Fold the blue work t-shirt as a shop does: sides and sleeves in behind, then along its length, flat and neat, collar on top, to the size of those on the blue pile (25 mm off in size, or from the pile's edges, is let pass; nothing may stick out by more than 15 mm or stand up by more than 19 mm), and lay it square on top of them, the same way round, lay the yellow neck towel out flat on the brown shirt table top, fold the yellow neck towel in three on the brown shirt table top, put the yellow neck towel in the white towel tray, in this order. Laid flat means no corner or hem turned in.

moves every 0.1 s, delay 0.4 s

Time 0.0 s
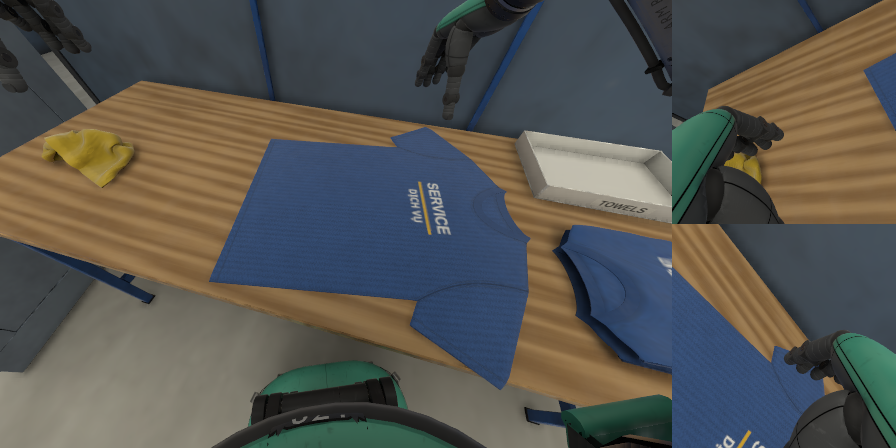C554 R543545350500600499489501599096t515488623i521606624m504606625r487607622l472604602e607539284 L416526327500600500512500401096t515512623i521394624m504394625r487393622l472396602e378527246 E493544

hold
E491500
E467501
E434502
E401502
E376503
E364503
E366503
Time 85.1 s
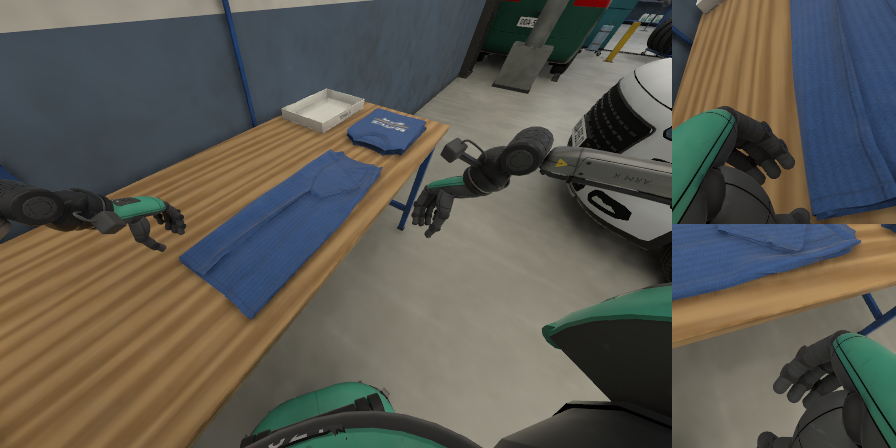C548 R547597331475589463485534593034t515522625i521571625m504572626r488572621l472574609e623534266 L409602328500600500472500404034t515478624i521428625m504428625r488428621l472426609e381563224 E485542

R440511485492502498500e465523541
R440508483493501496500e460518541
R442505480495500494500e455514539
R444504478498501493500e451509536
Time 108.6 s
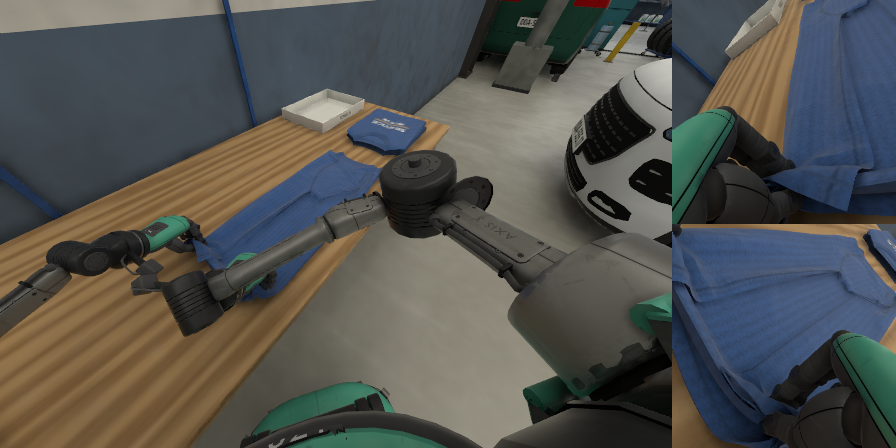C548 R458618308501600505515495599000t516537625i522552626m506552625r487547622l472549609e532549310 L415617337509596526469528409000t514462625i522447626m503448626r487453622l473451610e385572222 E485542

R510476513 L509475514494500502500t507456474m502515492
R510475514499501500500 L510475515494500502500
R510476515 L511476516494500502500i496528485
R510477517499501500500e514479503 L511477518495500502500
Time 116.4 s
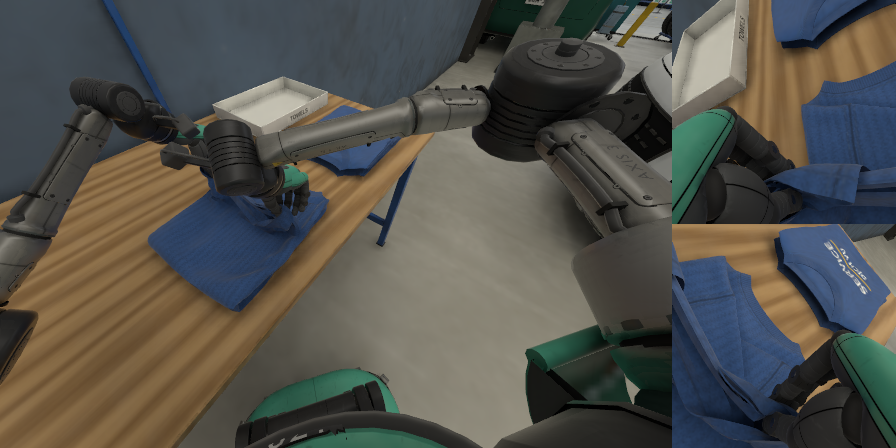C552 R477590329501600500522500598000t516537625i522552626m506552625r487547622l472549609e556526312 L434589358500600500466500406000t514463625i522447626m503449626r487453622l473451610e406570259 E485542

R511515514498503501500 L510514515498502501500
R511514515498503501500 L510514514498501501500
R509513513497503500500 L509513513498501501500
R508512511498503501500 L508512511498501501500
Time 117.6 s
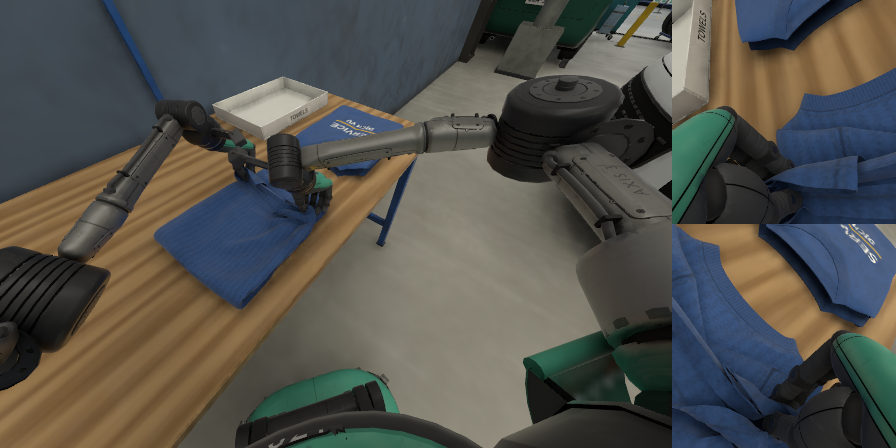C552 R487604342498600494531507595000t516537625i522552626m506552625r487547622l472549609e563533312 L444603371497600493462493408000t514463625i522448626m503449626r487453622l473451610e421565271 E485542

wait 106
R501500501t505545475i496474487 L501500501t507456475i496528486
R502500501501500500500t503533484i498484492m498495496r500506501l499505501 L501500501501500499500t505468484i498518492m502506495r500494500l498495500
R502500501502500500500t500507496i499505500m498509500r499514501l498513501 L501500501502500499500t502494496i499496499m501491499r500487501l498488501
R501500501502500499500t499488499i500517499m498516500r500522500l499520500 L501500501502500499500t501513499i500483499m501486499r499478500l499479500
R501500501502500499500t500482500i502518500m500515500r500518500l501520499 L501499501502500499500t502517500i501481499m500482500r500485500l500484500
R501500502t499479500i502517498m500513500r501511499l502512499 L501499501t501520501i501482499m500485500r501492499l501488499
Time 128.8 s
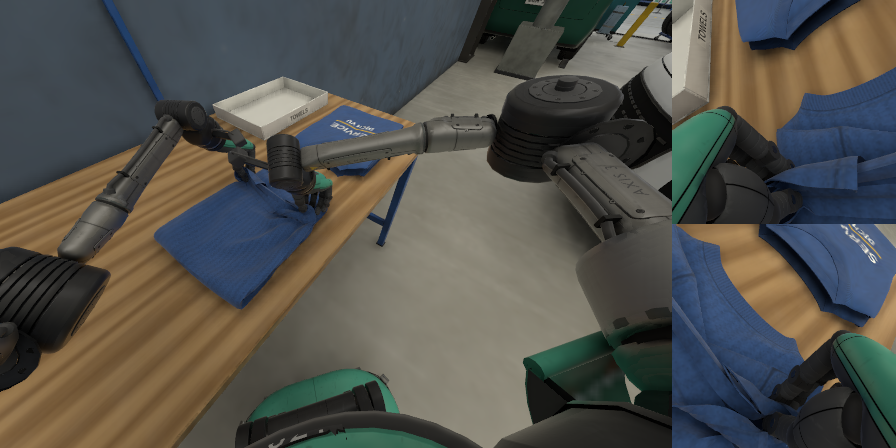C552 R487604342498600494531506595000t516537625i522552626m506552625r487547622l472549609e563533312 L444603371497600494462493408000t514463625i522448626m503449626r487453622l473450610e421565271 E485542

R502499502502500500500t500491500i501507499m500506500r501505500l502506499 L501500501502500500500t500509501i500493500m500492501r501494499l501494499
R502499501502500499500t500499500i500501500 L501500502502500500500t500502500i500499500m500498500
R501500501502500499500r500501500l500501500 L501500501502500499500t500498500i500502500m500501500r500496500
Rt500503500i500501500r500499500l500499500 L501500501
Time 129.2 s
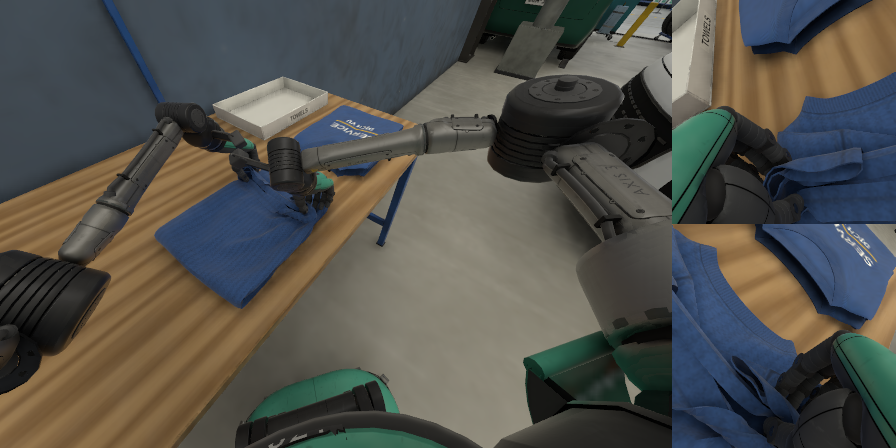C552 R488605343499600497531503595027t515526624i521568626m504567625r487569622l471571610e563533312 L444603372499600496462496408027t515474624i521431625m504433625r487433622l471431610e421566270 E485542

R500500501501500500500t500507499i500499499m500499500r500496500l500496500
R501500500t500510498i500497499m500498500
Rt500509499
Rm500498500
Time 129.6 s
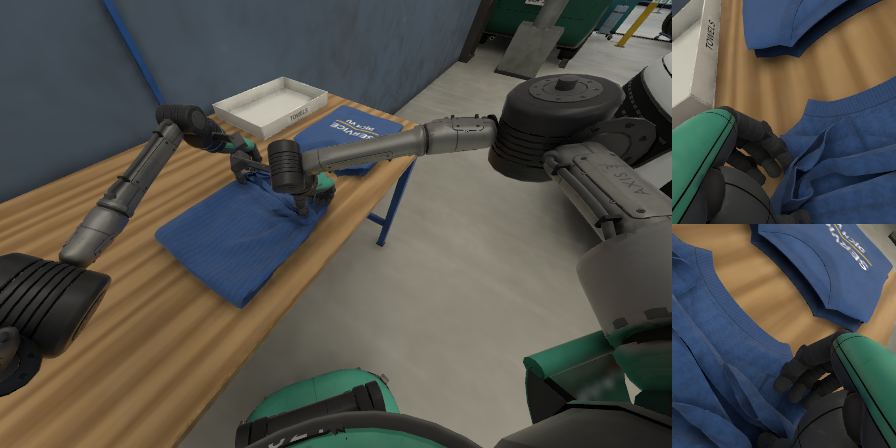C552 R488605344500600500531500595035t515522624i521572626m504571625r488572622l473574609e563533312 L445603373500600499462499408035t515478624i521428625m504428625r488428621l472426609e421567270 E485542

Rt500492502i500501501m500501501r500504500l500504500
Ri500502501
Rm500502500 L500499499
hold
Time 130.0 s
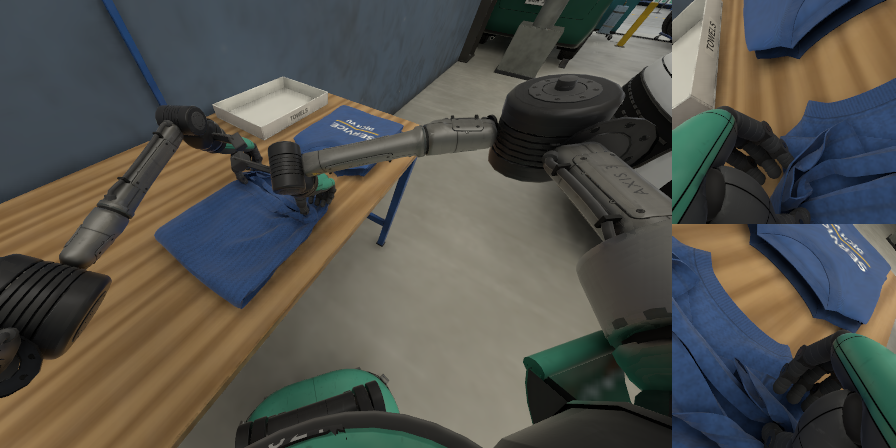C552 R489605344500600500531500595023t515532623i521570625m504570625r488568622l473570609e563533312 L445604373500600499462499408034t515478624i521428625m504428625r488428622l472426609e421567270 E485542

hold
hold
hold
hold
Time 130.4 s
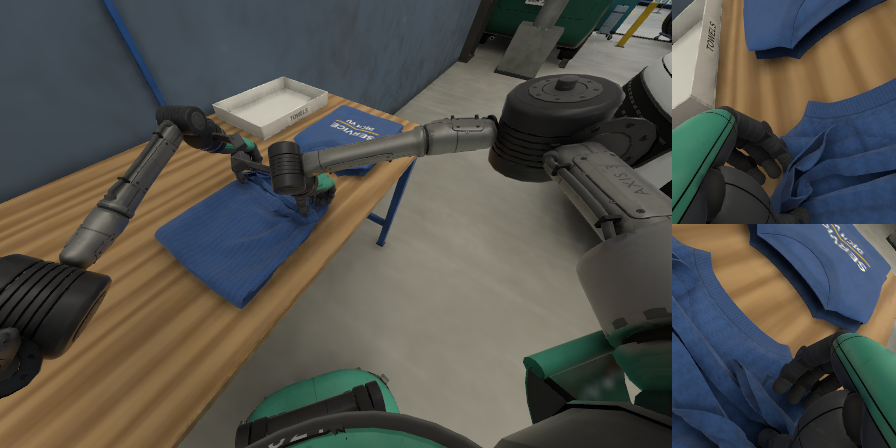C552 R489605344500600500531500595033t515524625i521571625m504571625r488572622l473574609e563533312 L445603373500600499462499408034t515478624i521428625m504428625r488428622l472426609e420567270 E485542

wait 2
R500495501501500500500 L502495500501500499500
R500491502502500499500 L502491500502500499500
R500487502503500499500 L502487500503500499500
R500484501504500499500 L502485500504500499500
R500483499505501498500 L502483499505500498500
R498484497505501498500 L500484497505500497500
R494486494506501498500 L497485493506501497500
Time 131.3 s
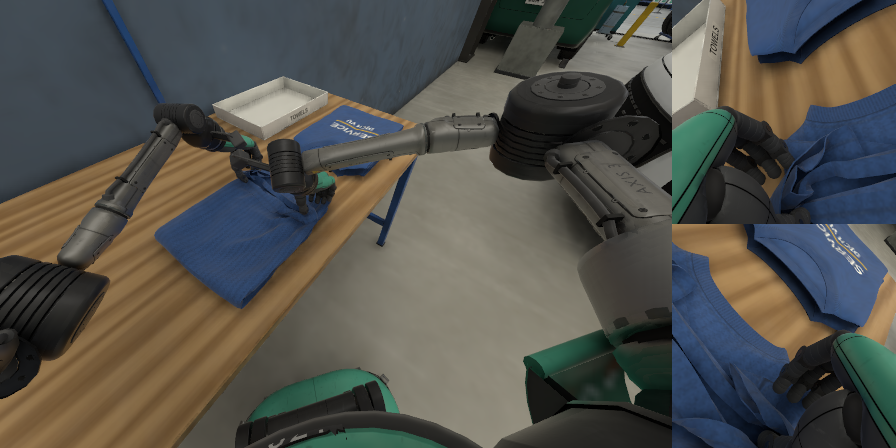C552 R489602345501600502531498595033t515523625i521571625m504571625r488572622l473574609e563531312 L445601373501600501462501408034t515478624i521428625m504428625r488428622l472426609e420567269 E485542

R491487490506501498500 L494487489506502497500
R489490486506502498500 L492490485506502498500
R488492485506502498500 L492492483505501498500
R489495487504501498500 L493495485504501498500
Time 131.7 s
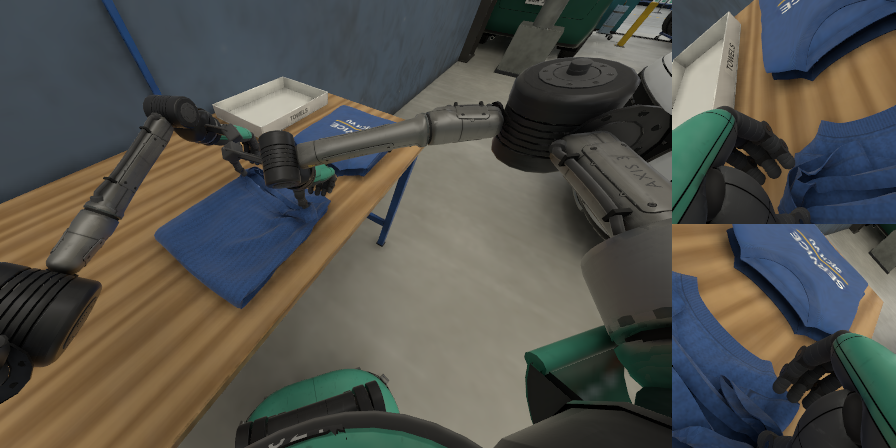C552 R488595344503600509532490594033t515523625i521571625m504571625r488572622l473574609e561528312 L446594372504600508462509408034t515478624i521428625m504428625r488428622l472426609e416569266 E485542

R492497490503500498500 L494497489503501498500
R496498495 L497499494
R499499498
hold
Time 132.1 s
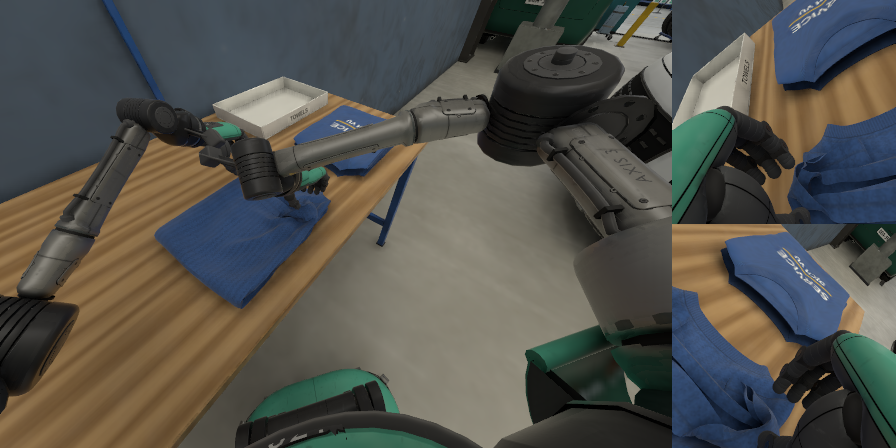C552 R484591339506598518534481592033t515523625i521571625m504571625r488572622l473574609e554527312 L443590366507598517460518410034t515478624i521428625m504428625r488428622l472426609e410574259 E485542

hold
L500499500
R500500500 L500499500
R498501499 L499500499
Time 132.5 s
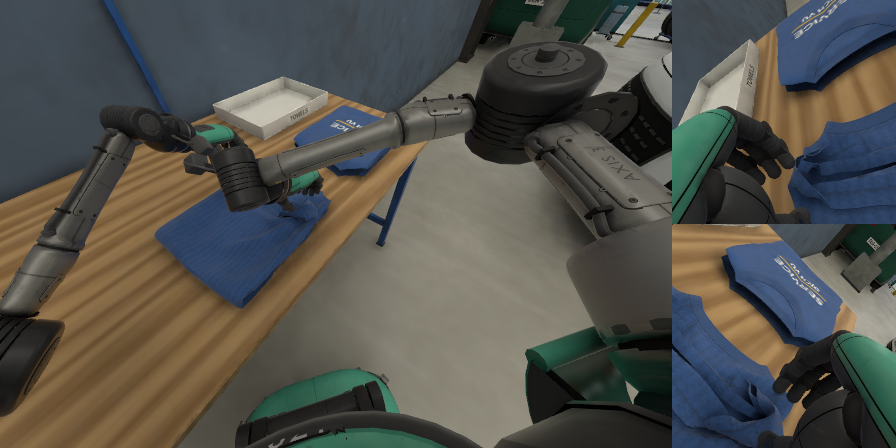C552 R482591337508598520533479592033t515523625i521571625m504571625r488572622l473574609e552527312 L442590364508598519460521411034t515478624i521428625m504428625r488428622l472426609e409575257 E485542

R495503497502498500500 L498502497502498499500
R491506494503495499500 L495505494503496499500
R487508492504493499500 L493509492504495498500
R487510492506492499500e485494498 L493511492506495498500
R488513494507490499500e486492498 L495514493506494498500
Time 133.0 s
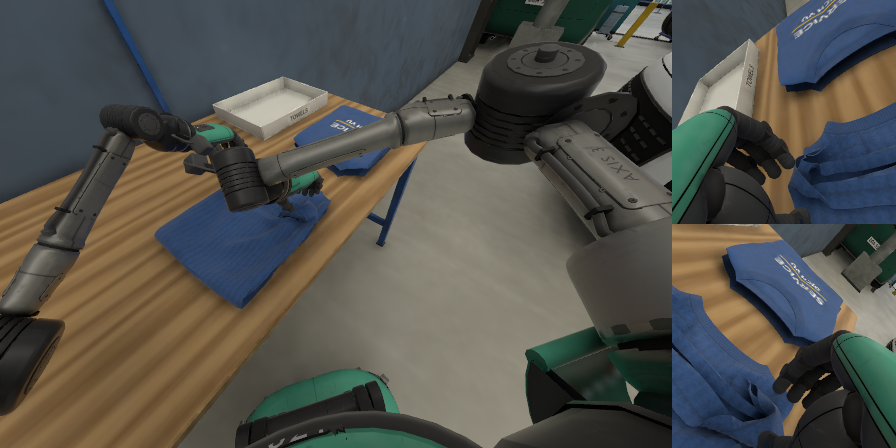C552 R481591337507598520533479592033t515523625i521571625m504571625r488572622l473574609e551527312 L441590364509598519460521411034t515478624i521428625m504428625r488428622l472426609e409575256 E485542

R492515496506490499500e488497498 L496515496506494498500
R496518498504492499500e495504500 L499518498504494498500
R500518502503494499500 L501518502503495499500
R502519505501496500500 L504519505501496500500
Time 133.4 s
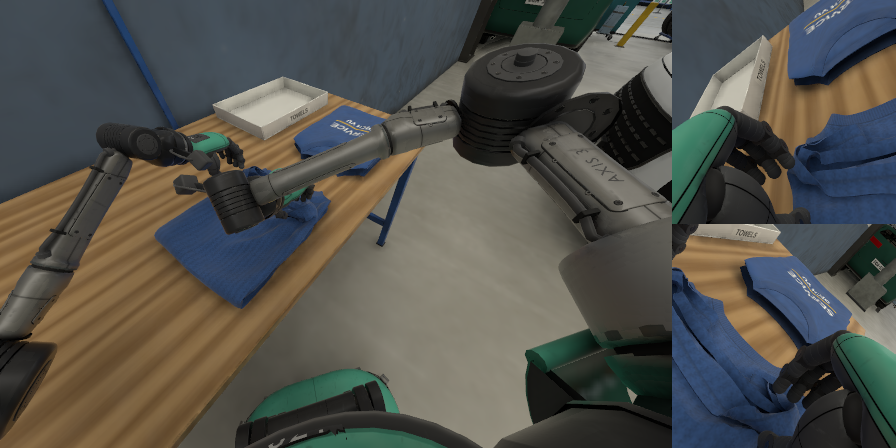C552 R476595335506596528523471593033t515523625i521571625m504571625r488572622l473574609e546526312 L439594362509596527467528410034t515478624i521428625m504428625r488428622l472426609e407581248 E485542

R504514507500498500500 L505514508
R506507509500499500500 L506507509
R508501512 L507501511
R511500514t499499500 L508501513
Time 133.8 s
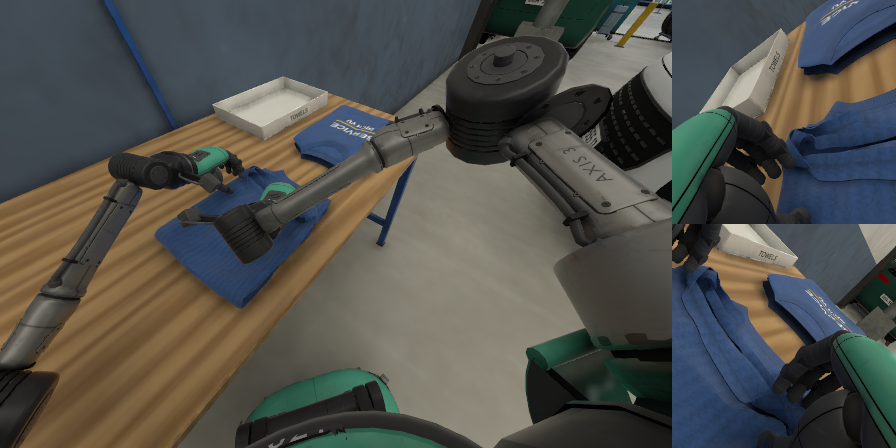C552 R475603335505594534512465593033t515523625i521571625m504571625r488572622l473574609e544528312 L438601362509594533475534409034t515478624i521428625m504428625r488428622l472426609e409585245 E485542

R513501516 L510501514
R515501517 L511501515
R516500518 L511500516
R516500518t499500499 L510500517
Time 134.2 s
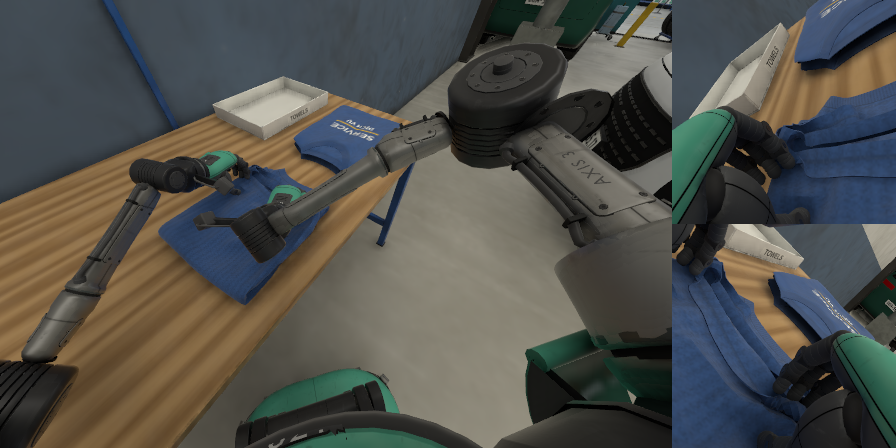C552 R478605339504594534510466593034t516523625i521571625m504571625r488572622l473574609e548528312 L441604366509594533476534409034t515478624i521428625m504428625r488428622l472426609e412585249 E485542

R515500518 L511500517
R515501518t498500499 L511500517
R515500518t498499500 L512500518t499500501
R516500518 L512500520
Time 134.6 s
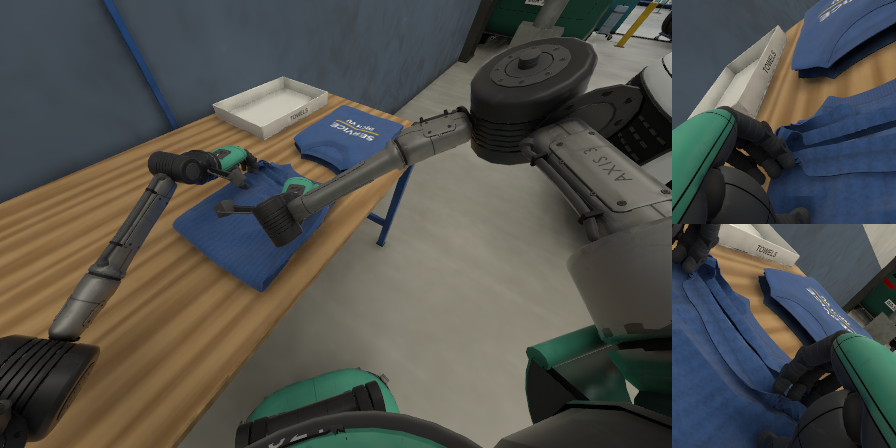C552 R484605346504594534510466593034t516522625i521571625m504571625r488572622l473574609e555526313 L445604373509594532476533409034t515478624i521428625m504428625r488428622l472426609e417583255 E485542

R516500519e517504499 L513500521
R516500518 L513500520
R514500515 L512500518
R511500512t498500501 L509500514t500498499
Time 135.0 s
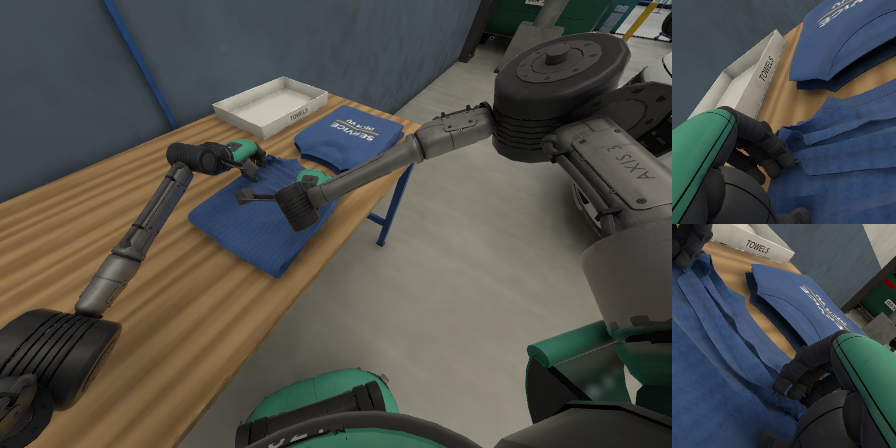C552 R490605354504594534510466593034t515522624i521571625m504571625r488572622l473574609e561525312 L450604380509594532476533409035t515478625i521428625m504428625r488428622l472426609e423579262 E485542

R508498509 L506499509
R504496505 L504496505
R502491503 L503491503
R501484502 L502484501
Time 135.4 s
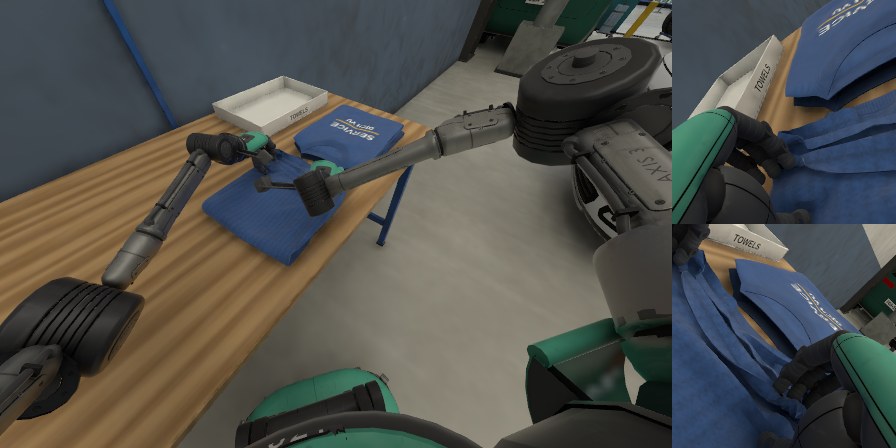C552 R496605361504594534510466593034t515522624i521571625m504571625r488572622l473574609e566526311 L455604388509594532476533409035t515479625i521428625m504428625r488428622l472426609e429574269 E485542

R501479501t500501500 L501479501
R500478500t501500500 L501477500t500501500
R500480499 L501480500
R500484500 L500485500
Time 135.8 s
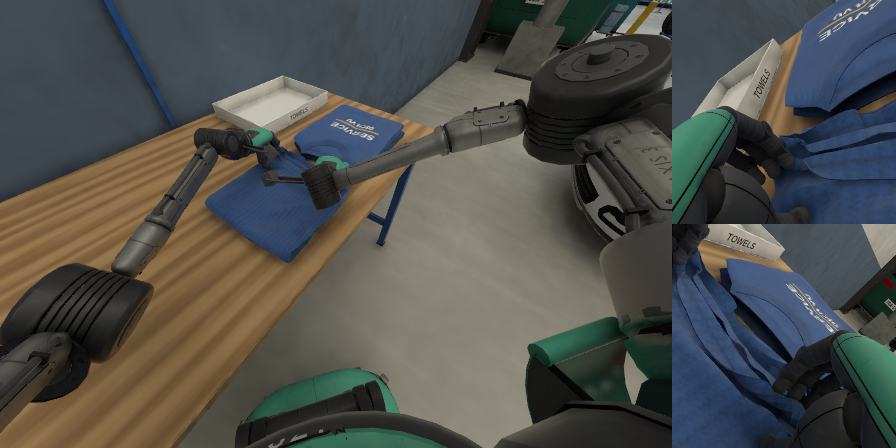C552 R498603363504594534510466593035t514522625i521571625m504571625r488572622l473574609e569524311 L457602390509594532476533409033t515477624i521428625m504428625r488428622l472426609e430572270 E485542

R500490500 L500490500
hold
L500499500
hold
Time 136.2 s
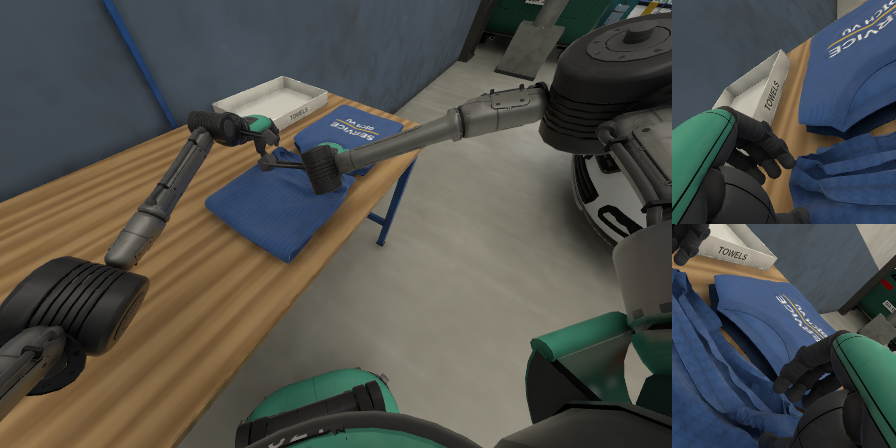C552 R498594363504594534510466593034t514522625i521571625m504571625r488572622l473574609e571520310 L457593390509594533477534409034t515478624i521428625m504428625r488428622l472426609e430570272 E485542

hold
R497499496 L498499496
R495498492499500500500 L496498492499500500500
R493498488 L494498487
